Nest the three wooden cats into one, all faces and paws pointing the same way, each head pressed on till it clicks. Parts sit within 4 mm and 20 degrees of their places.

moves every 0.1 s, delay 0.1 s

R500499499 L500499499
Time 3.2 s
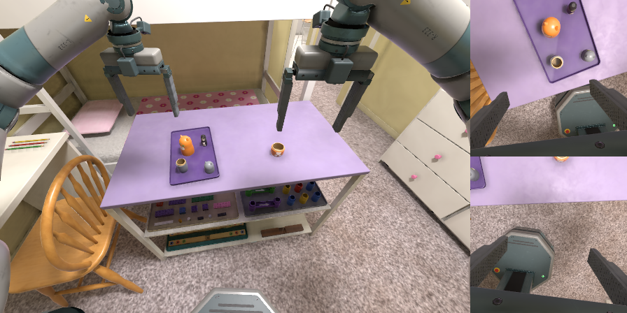C547 R544570338500600500600500497128e618541321 L438580368500600500600500497128e376547321

B503501494
B511503479
B521505461
R502501502 B528506449
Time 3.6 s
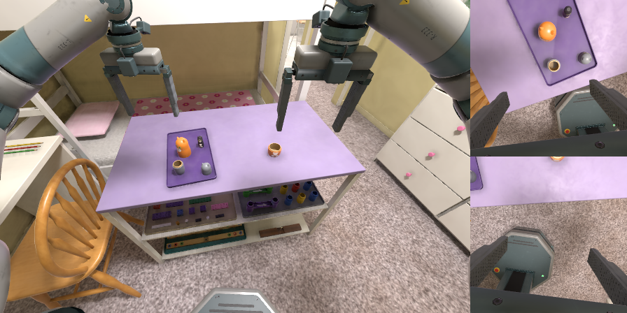C546 R544570339500600500600500497128e618541322 L438579369500600500600500497128e376547323

B529506448
B524505457
B514503474
hold
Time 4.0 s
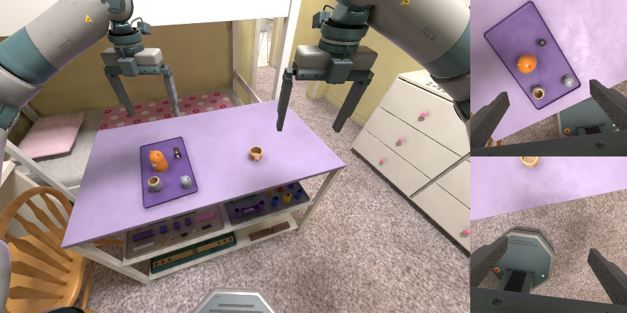C547 R544571338500600499600500497128e618540319 L438580368500600499600500497128e376547320

hold
hold
hold
hold
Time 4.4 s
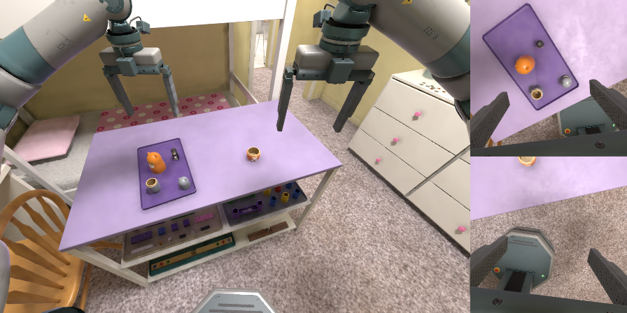C547 R544570339500600500600500497128e618541321 L437580369500600500600500497128e376547322

hold
hold
hold
hold
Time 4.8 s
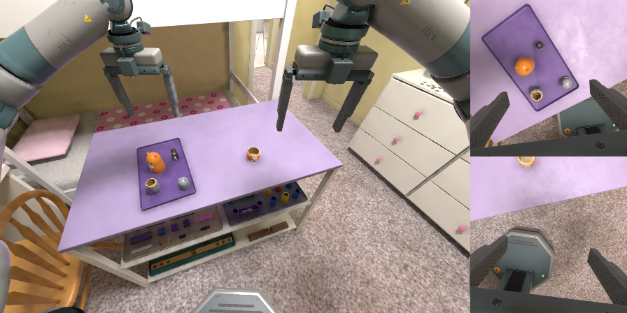C547 R544570338500600500600500497128e618541321 L437580368500600500600500497128e376547321

hold
L500500500
R502499499e502498498 L500506501e498498499
R504499498e506495496 L499514504500499500460e497495496
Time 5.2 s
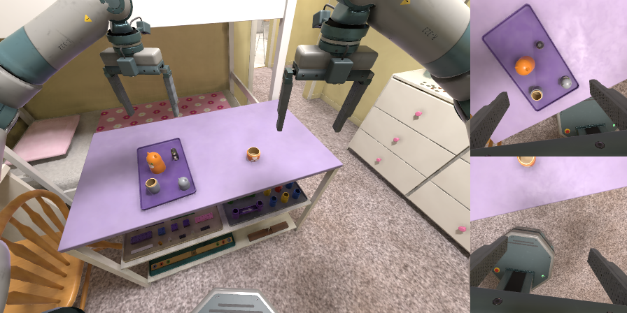C547 R544570338500600500600500497128e618540321 L437580369500600500600500497128e376547321

R509499498e510493492 L498529509500498500460e494492495
R513499498e514492489 L497544515500497500460e494494495
R518499498e518490485 L496558520501496500460e497506498
R521500499e521487481 L495566524501496500475e500519503
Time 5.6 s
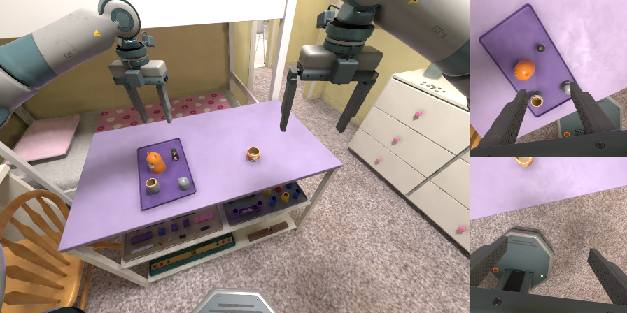C547 R548571338500600500600500497128e622538317 L437593373500600499600500500048e374545320

R523499498e522485479 L494570525501496500500
R523499498e522485478 L494570525501496500500
R521499498e519486480 L495568524501496500500
R519499498e516490483 L495562522501496500500
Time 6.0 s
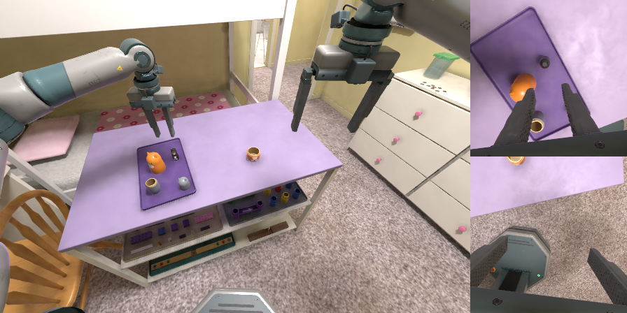C547 R555570338500600500600500497128e629532310 L435615381500600499600500504042e375555321

R514499498e512492487 L497549517
R510499499e508494491 L497535512501498500500
R506499499e503495495 L499519506
hold
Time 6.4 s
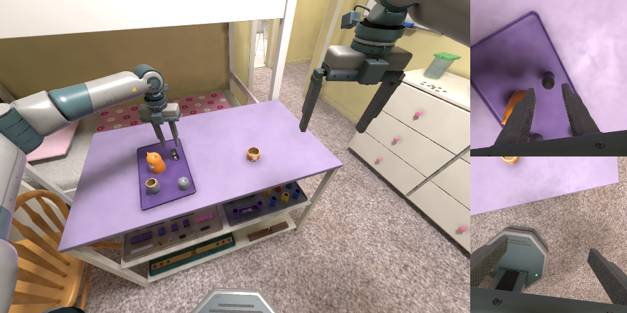C547 R559571338500600500600500497128e633530306 L434629386500600499600500507042e377561322

hold
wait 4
R500499498 L500498499
R500499497
hold
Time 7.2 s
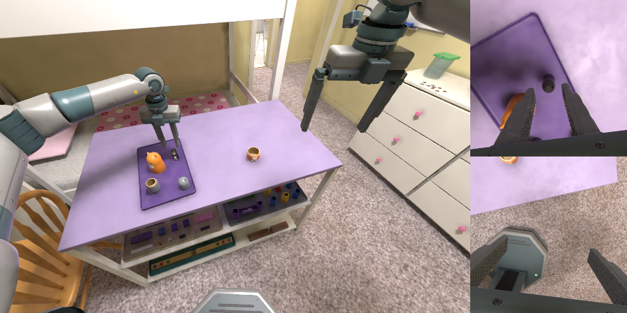C547 R559570338500600500600500497128e633529306 L434630386500600500600500507042e377561322

hold
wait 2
L500500499
L500503499
L500508499500500499500
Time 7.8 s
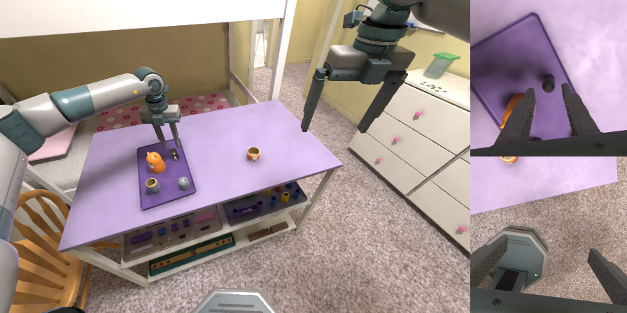C547 R559570338500600500600500497128e633529306 L434630386500600500600500507042e377562322

L500514499
L499517499
L499518499
L500515499
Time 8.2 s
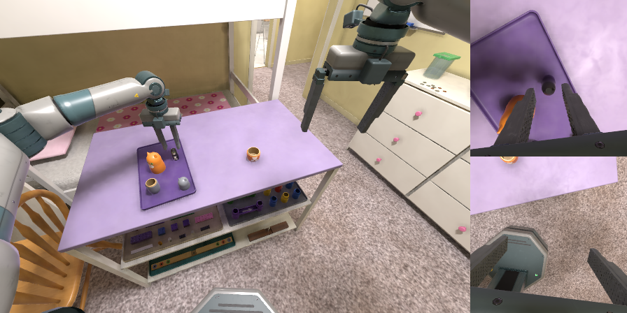C547 R559570338500600500600500497128e633529306 L433634387501600500600499507042e377564322

R500499499 L501510499
hold
L500501499
hold
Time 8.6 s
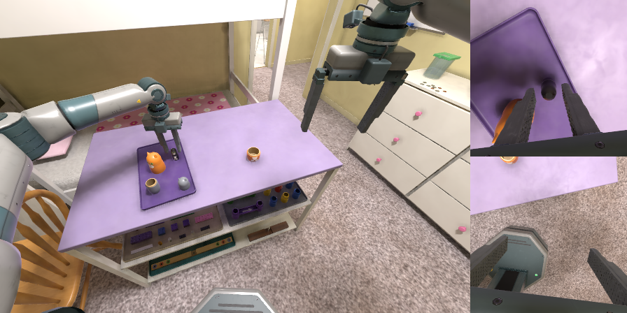C547 R559570338500600500600500497128e633529306 L434638387501600500600499507042e377566322

L500500499500500500460
L500499499500500500460
L500499499500500500460
hold
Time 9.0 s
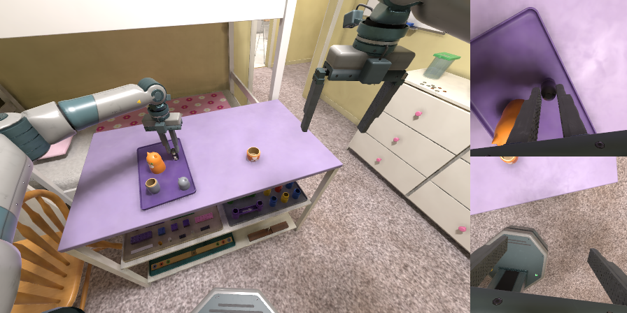C547 R559570338500600500600500497128e633529306 L434638387501600500600499507021e377566322

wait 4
L500491499501499501500
L500482499501498501500
L499465497501491501500
L499452493500481500500
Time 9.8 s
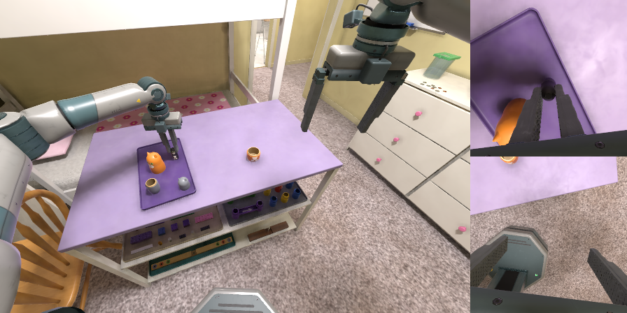C547 R559570338500600500600500497128e633529305 L434635386500600501600500509021e377563322

L497444487500467500500
L496443481499455500500
L494454476499445500500
L494466473499440499500
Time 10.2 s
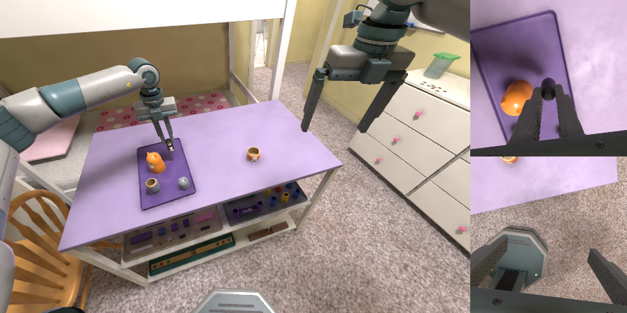C547 R559570338500600500600500497128e633529306 L432618383499600501590500544021e374556320

L493481472500438499500e484492488
L492491472500438499500e484496487
L492497472500438500500e484498486
L493499472499438499500e485500487
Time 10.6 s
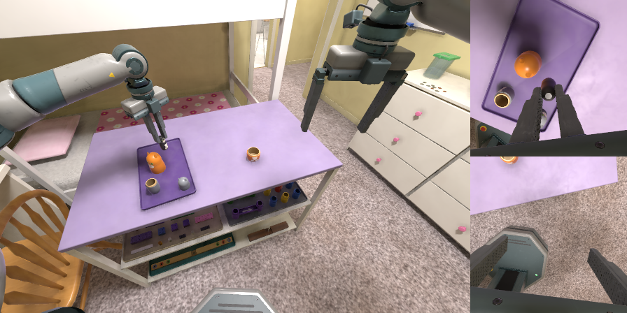C547 R559570338500600500600500497128e633529306 L430612374500600501541499591021e368554315

R500499499 L493499471500437499500e485500486
L493499471500437499500e485501486
L493499471500437500500e486501486
L493499472499437500500e487501487
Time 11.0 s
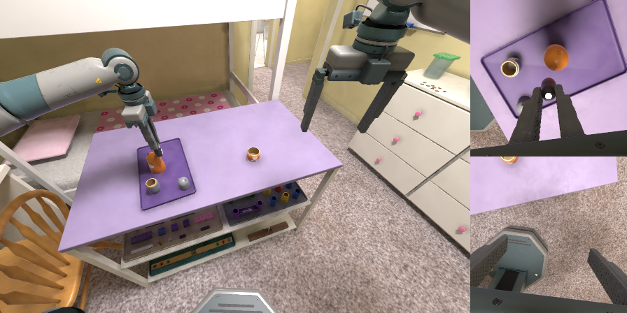C547 R559570338500600500600500497128e633529306 L428612365500600501473499596021e362554310

L493499472499437500500e487500486
L493500472500437499500e486500485
L493502471500438500500e486501484
L493506471500438500500e486502484
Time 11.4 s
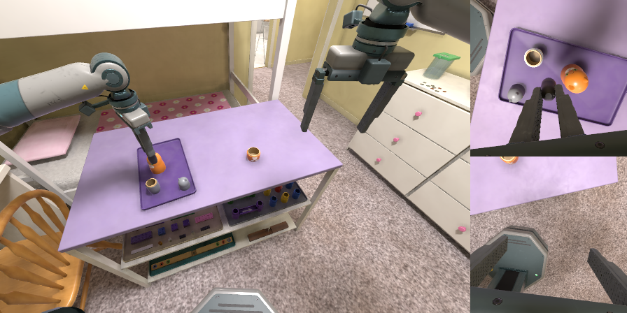C547 R559570338500600500600500497128e633529306 L426612356500600501417499555021e357554304

L494516473500441500500
L494524476500445500500
L496526481500457499500
L496521486500469499500
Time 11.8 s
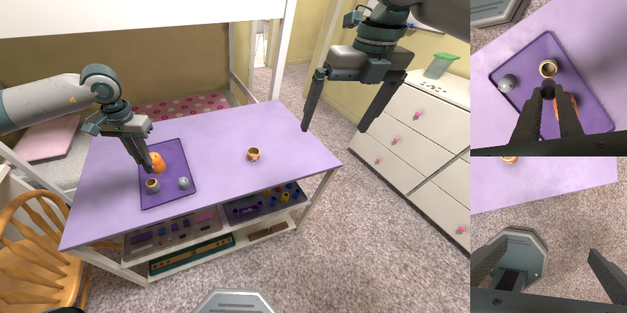C547 R559570338500600500600500497128e633529306 L423617348499600501400499493021e353556299

L499512491500483499500
L499506495500492500500
L500501498
hold
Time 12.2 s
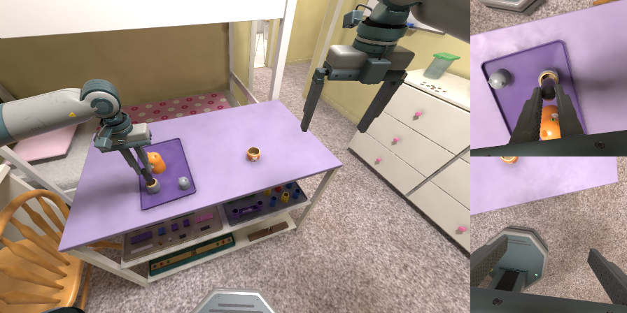C547 R559570338500600500600500497128e633529306 L423622346500600500404500473021e352558298

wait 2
L501499499500498500500
L501499499500491500500
L500499499500481500500
L500499499500466500500
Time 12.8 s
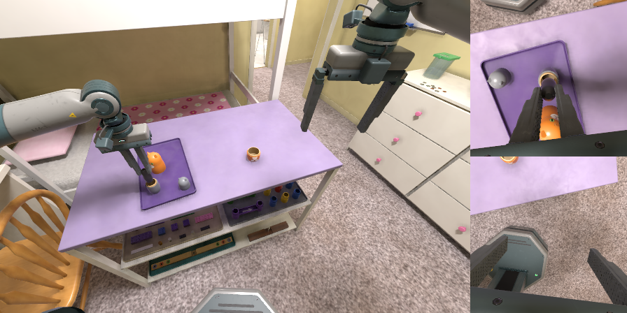C547 R559570338500600500600500497128e633529306 L423622346500600500405500468021e352558298

L500499499500453500500e503499503
L500500499500446500500
L500502499500447500500
L500506499500457500500
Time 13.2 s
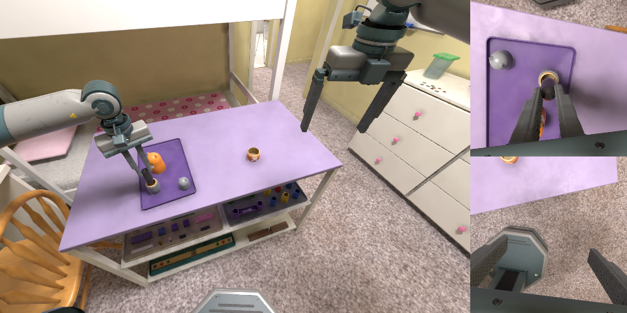C547 R559571338500600500600500497128e633530306 L423623346500600500432500426021e352559298

L500510499500469500500
L500516499500482500500
L500521499
L500524499
